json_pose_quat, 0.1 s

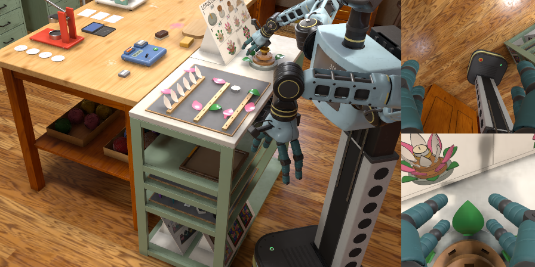R 64 -787 911, 27 -53 -81, -88 -48 2, 47, tips 19 -32 132, 19 32 131, -19 32 131, -19 -32 131. L 430 348 1190, 0 0 -100, 24 -97 0, 112, tips 19 66 131, 19 -66 131, -19 -66 131, -19 66 131. Base. Camera 855 1163 1918, -22 -78 -59, -97 25 3
{"right": {"position": [0.064, -0.787, 0.911], "rotation": [0.166, 0.818, -0.483, 0.264], "gripper": 0.047, "thumb": [0.019, -0.032, 0.132], "index": [0.019, 0.032, 0.131], "middle": [-0.019, 0.032, 0.131], "ring": [-0.019, -0.032, 0.131]}, "left": {"position": [0.430, 0.348, 1.190], "rotation": [0.001, 0.992, 0.123, 0.000], "gripper": 0.112, "thumb": [0.019, 0.066, 0.131], "index": [0.019, -0.066, 0.131], "middle": [-0.019, -0.066, 0.131], "ring": [-0.019, 0.066, 0.131]}, "base": [0.000, 0.000, 0.000]}

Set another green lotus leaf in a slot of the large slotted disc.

{"right": {"position": [0.074, -0.773, 0.948], "rotation": [0.163, 0.824, -0.476, 0.261], "gripper": 0.052, "thumb": [0.019, -0.035, 0.132], "index": [0.019, 0.034, 0.131], "middle": [-0.019, 0.035, 0.131], "ring": [-0.019, -0.034, 0.132]}}
